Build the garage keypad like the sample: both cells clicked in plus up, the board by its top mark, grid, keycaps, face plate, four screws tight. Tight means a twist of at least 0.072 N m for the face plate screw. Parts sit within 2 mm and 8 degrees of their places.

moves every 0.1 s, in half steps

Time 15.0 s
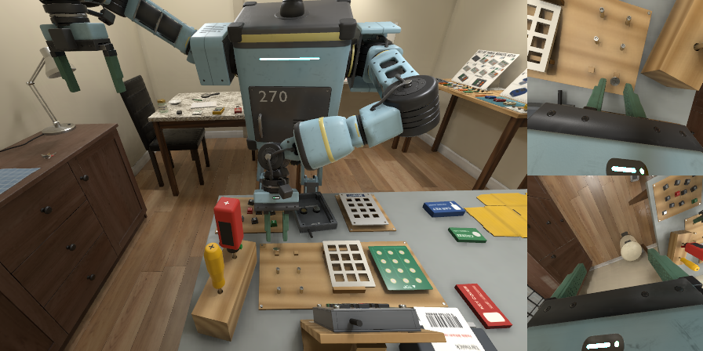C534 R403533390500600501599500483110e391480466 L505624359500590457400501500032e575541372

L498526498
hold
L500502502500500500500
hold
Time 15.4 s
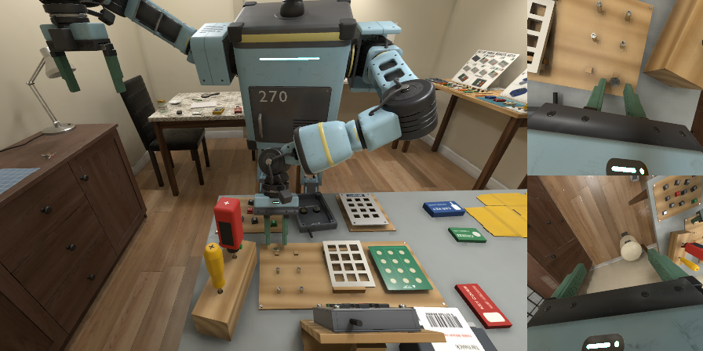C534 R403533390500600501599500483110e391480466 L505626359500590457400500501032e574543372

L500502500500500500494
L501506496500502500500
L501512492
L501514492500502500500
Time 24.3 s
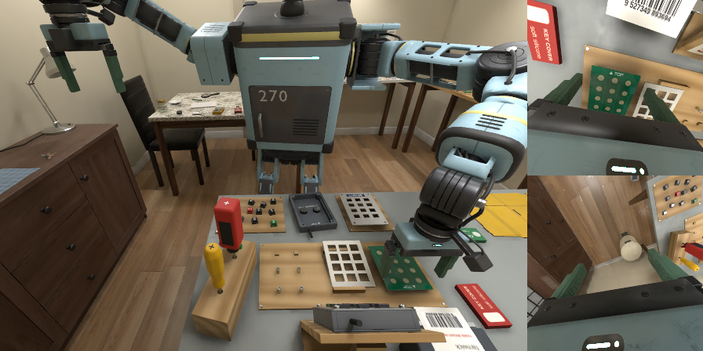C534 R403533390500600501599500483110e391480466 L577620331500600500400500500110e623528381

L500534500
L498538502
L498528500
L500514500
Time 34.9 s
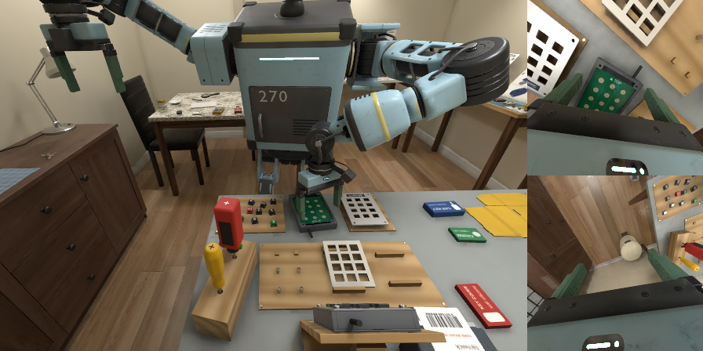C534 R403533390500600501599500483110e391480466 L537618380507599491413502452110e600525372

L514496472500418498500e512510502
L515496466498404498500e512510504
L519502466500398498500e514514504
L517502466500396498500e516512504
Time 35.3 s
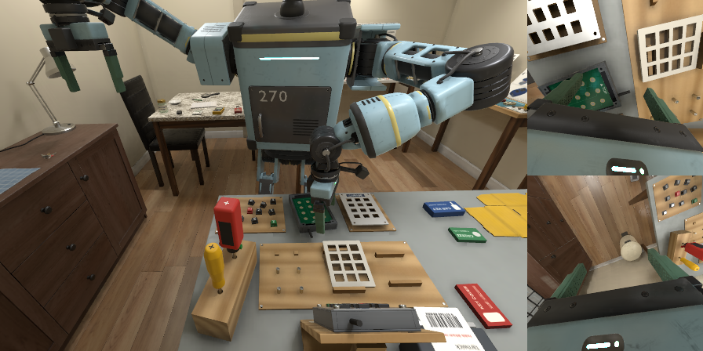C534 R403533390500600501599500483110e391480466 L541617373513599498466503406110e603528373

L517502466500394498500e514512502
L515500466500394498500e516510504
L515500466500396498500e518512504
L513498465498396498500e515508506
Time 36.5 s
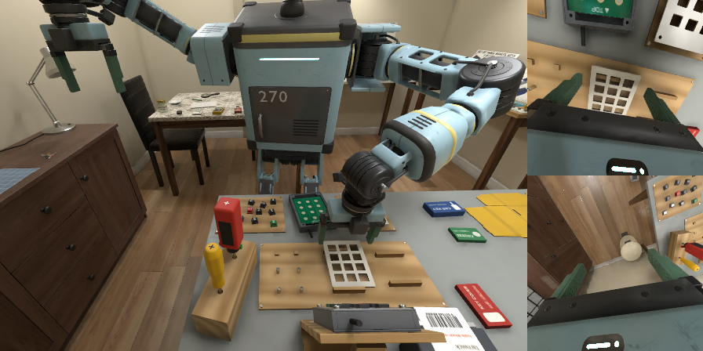C534 R403533390500600501599500483110e391480466 L548620354500599515600500500110e612534376

hold
hold
L499516504500500500493
L501532506
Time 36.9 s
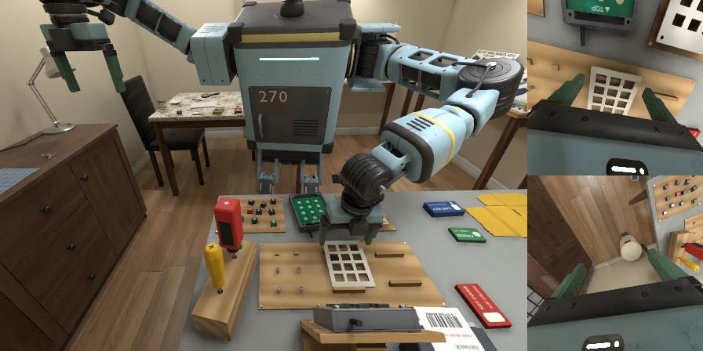C534 R403533390500600501599500483110e391480466 L548622355500599515600500501103e612534376

L501536504
L500526502
L500514502
hold
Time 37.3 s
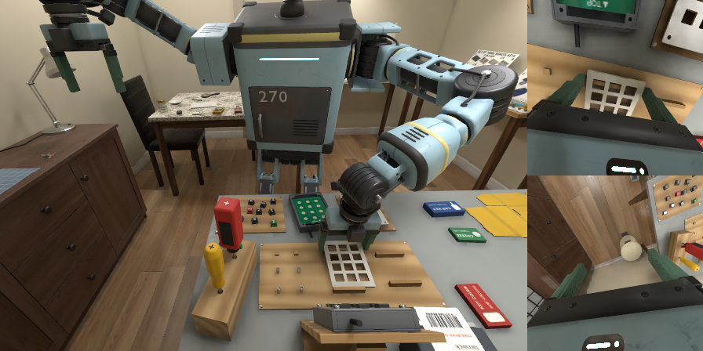C534 R403533390500600501599500483110e391480466 L548627355500599515600500501103e611538376

hold
L500500500500500498488
hold
L500500500
hold
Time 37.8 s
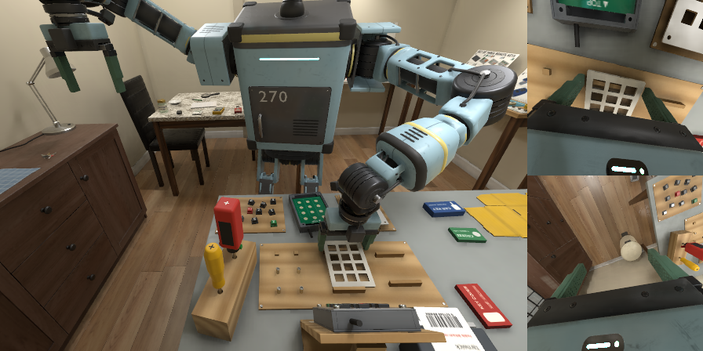C534 R403533390500600501599500483110e391480466 L548627355501599515600499501101e610538376

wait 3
L500500500500500500494
hold
hold
L500478500
L499454504
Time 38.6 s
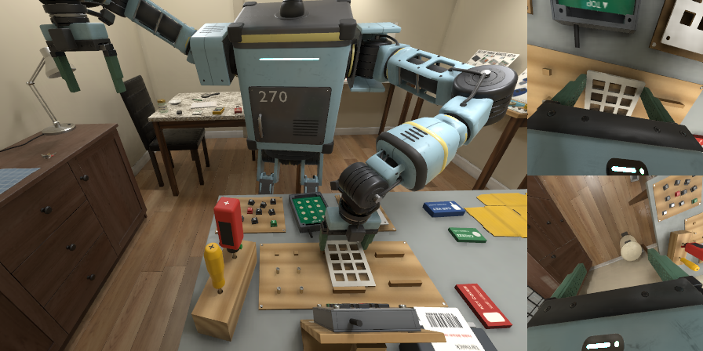C534 R403533390500600501599500483110e391480466 L548625355501599515600499501096e611537376

L493438523e516460502
L485440548498498500500e516458504
L478460574496494499500e510474503
L471486591496492499500e500490500
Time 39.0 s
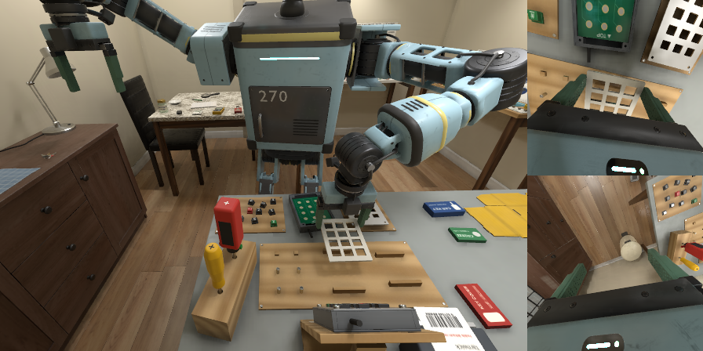C534 R403533390501600500599500483110e391480466 L545613365501599513600499503096e614529376

L470502599498494500500e491500495
L468500597496494501500e483502494
L468500599496492499500e473506490
L468500599496492499500e463508489
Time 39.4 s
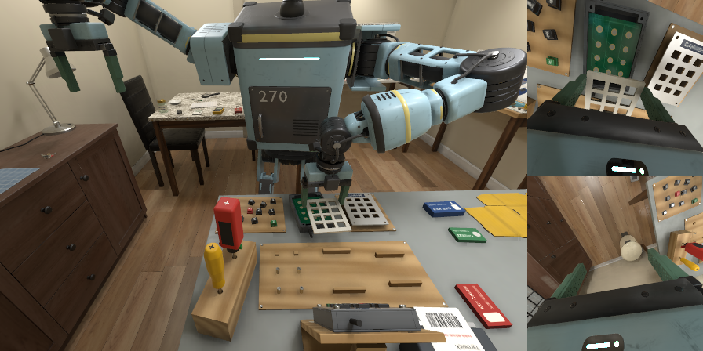C534 R403533390500600500599500483110e391480466 L538613386500600510600499508096e610530375

L473504591498494500500e457514488
L475510579498494500500
L482524560498496500500
L489532537
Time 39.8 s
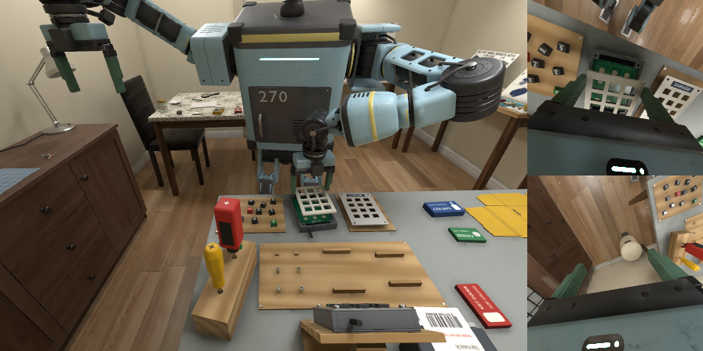C534 R403533390500600501599500483110e391480466 L533616403500600507599499512096e601534372

L496538518
L499538506
L500524500
hold
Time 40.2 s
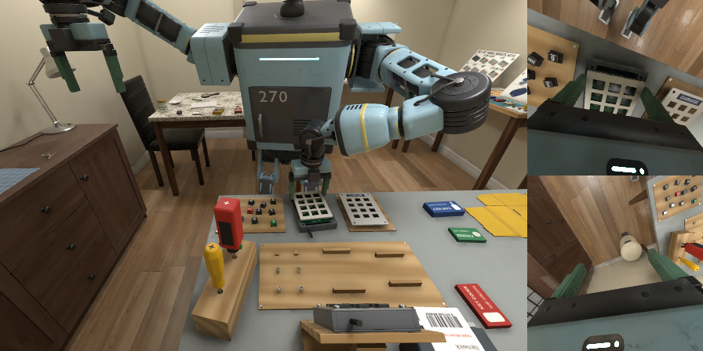C534 R403533390500600501599500483110e391480466 L533623406500600508599499512096e599540373

hold
hold
L500500498
L500502498
hold
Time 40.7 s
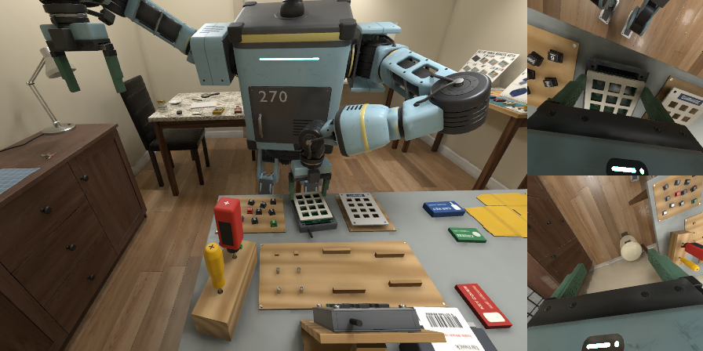C534 R403533390500600501599500483110e391480466 L532623405500600507599499512096e599540373

L500502500
L500504500
L500506500
L500506498
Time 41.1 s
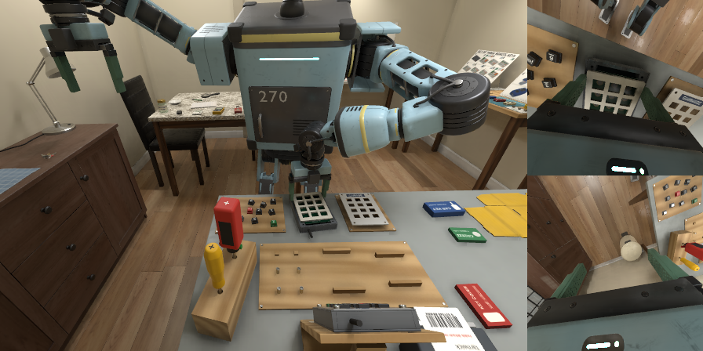C534 R403533390500600501599500483110e391480466 L532624405500600507599499512096e599541373

L500508498
L501506496
hold
L501500496500498500500
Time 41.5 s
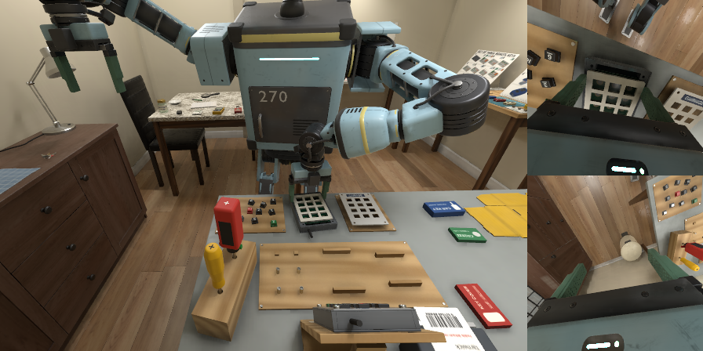C534 R403533390500600501599500483110e391480466 L533625405500600507599499512096e599541373

hold
hold
L500492500504500499500
L500484502508500501500e504484499
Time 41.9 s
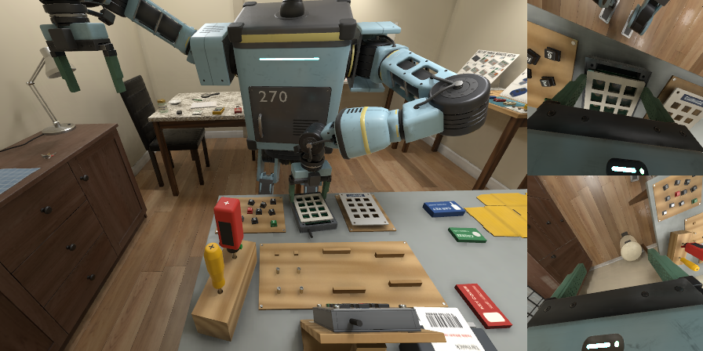C534 R403533390500600501599500483110e391480466 L533624405500600508599499513096e599541373

L500486502506500501500
hold
hold
hold
L500502502
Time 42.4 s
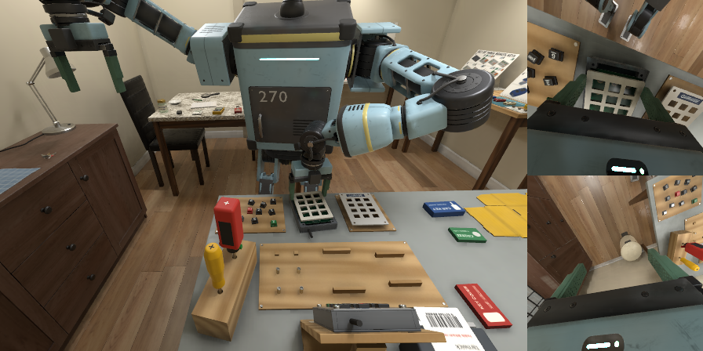C534 R403533390500600501599500483110e391480466 L533623405500599511599499513096e600539373

L499504504
L501504504
L502504502
L500504500
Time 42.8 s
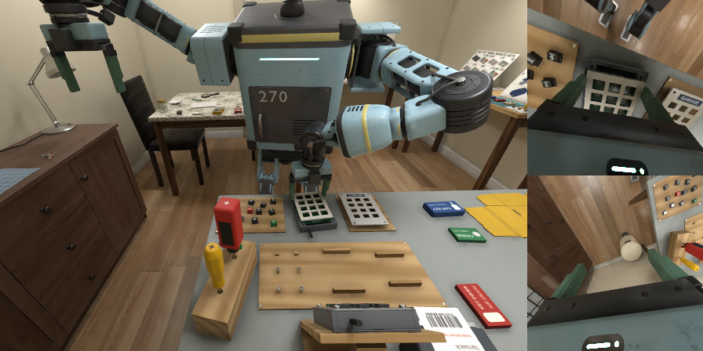C534 R403533390500600501599500483110e391480466 L533623406500599511599499513096e599540373

L500504500
L500506498
L501506496
L501504496
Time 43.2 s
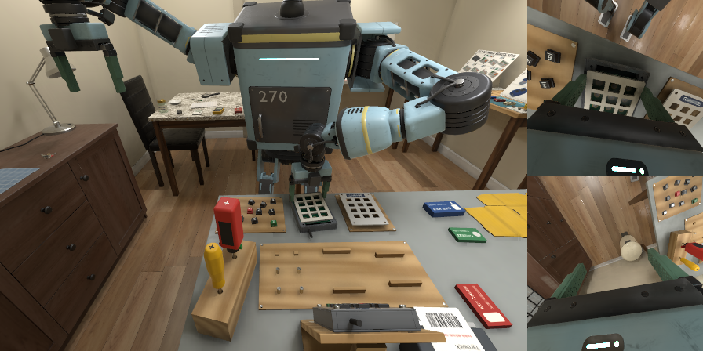C534 R403533390500600501599500483110e391480466 L533625405500599511599499513096e599540373

L501502496
hold
hold
hold
L498500500500500500510
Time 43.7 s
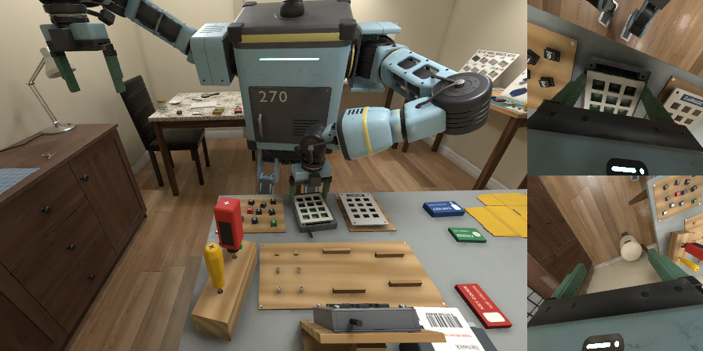C534 R403533390500600501599500483110e391480466 L533625405500599511599499513096e600540373

L498500500500500500505
L500500500
hold
hold
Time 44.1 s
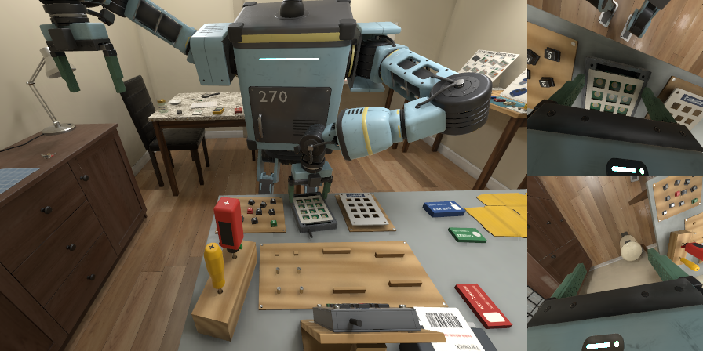C534 R403533390500600501599500483110e391480466 L533625405500599511599499513101e599540373

hold
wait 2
R497516520 L500476500
R492532541 L506452497500502500509
R485548565 L537446483498502500500
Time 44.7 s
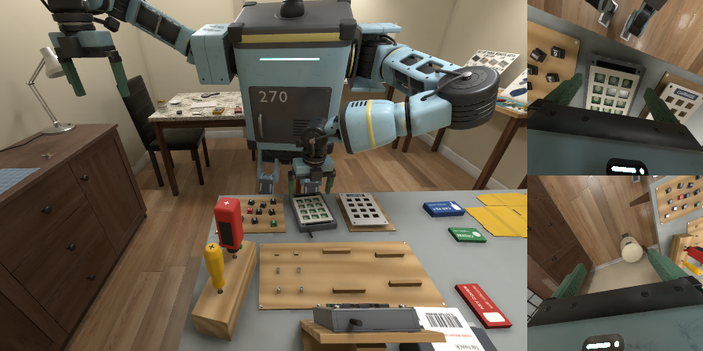C534 R402538396500600500599500483110e388483470 L534618404500599511599499512110e601537373

R484556574 L567456471496504499500e580452519
R491548563 L569472471e580462523
R494536546 L554484475498502500500e561476523
R491532539 L545492480498502500500e550486521
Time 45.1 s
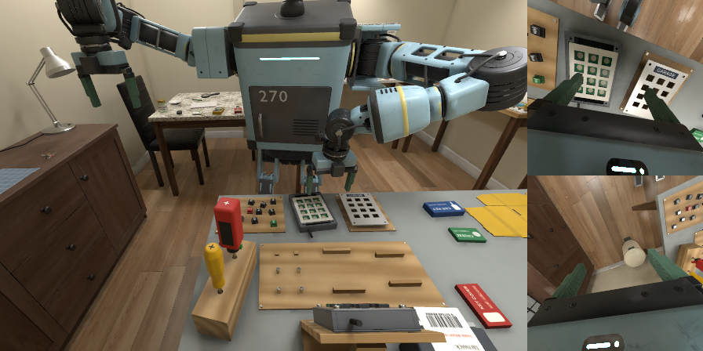C534 R400548408501600500599499483110e381499482 L548613398500600508599499510110e617530377

R491528537e483564532 L543490480498504500500e547484523
R493530539e493542535 L545492482
R496530540e508498544 L545490478498502500500
R497532538500498502500e519464551 L547490478496502499500
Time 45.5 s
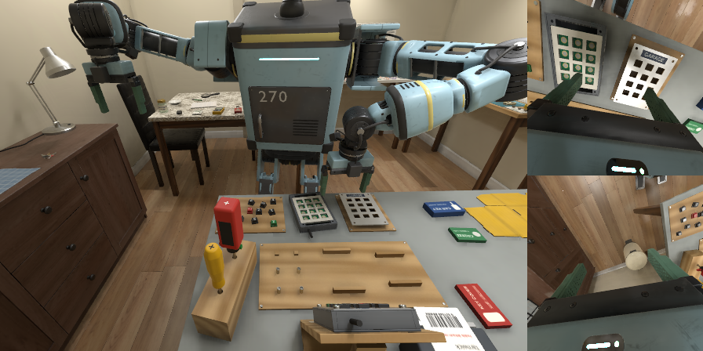C534 R399555417501600500599500484110e380507490 L557611393500600507600500508110e627527383

R496534540500498500500e529444551 L547490478
R505542539500492500460e526452542 L554488475498504500500
R525562536502478500460e515480524 L573486466496504499500
R549574523500462500460 L591482456494504499500
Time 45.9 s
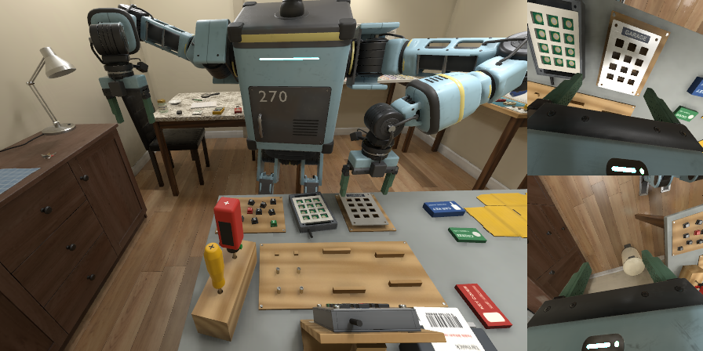C534 R402566424500600501600500496083e384499498 L571608387500600504600500506110e640524393

R569570497500452500460 L599480455496504499500
R578558478500448500460 L595480457496506499500
R573550472500450500465 L582484463496506499500e543498567
R564544473500456500500 L571486467496504497500
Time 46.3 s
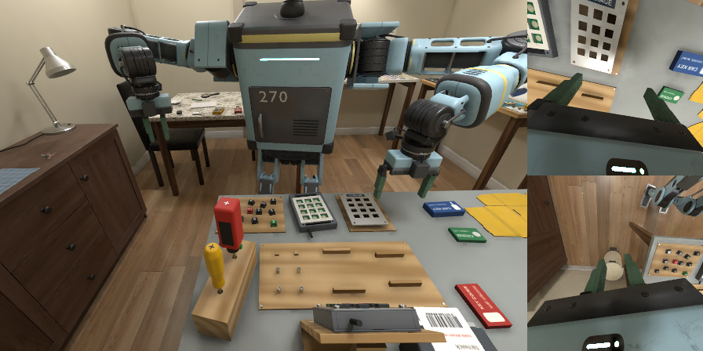C534 R418578420500600501594500533027e378514487 L591604378499600502600501502110e655524410

R562544472500458500500e485662421 L558486472496502499500
R567546471500456500500e504654414 L547490478498502500500
R571546467498452500500e522634412 L537492483
R579552467498448500500e535618410 L519498491
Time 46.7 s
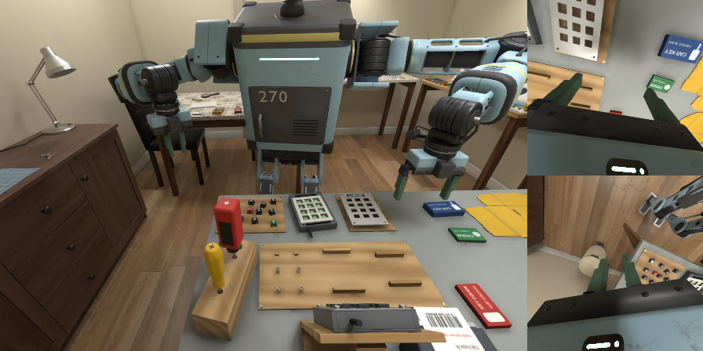C534 R433589414501600500577499563027e378546469 L600602374500600500600500500110e659525418

R584556465500444500500e539586406 L505500497
R586556463500444500500e541556409 L500500500
R586554463498444500500e542538413 L500498500498500500500
R586556465498444500500e547540420
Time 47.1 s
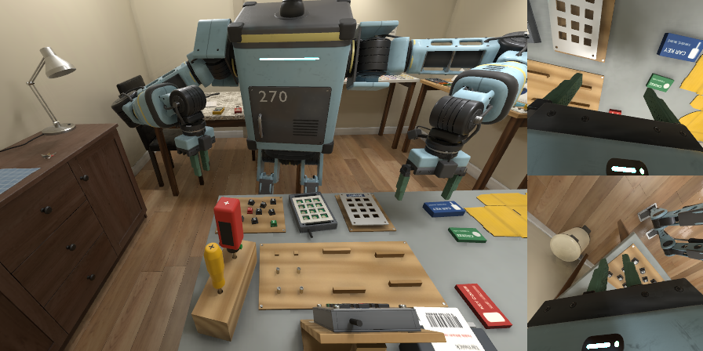C534 R452601406500600500544500590027e387561449 L600602374500600500600500500110e659525419

R586558465500444500500e557546427 L500502500
R586556465500444500500
R579554467498446500500
R566552473498456500500
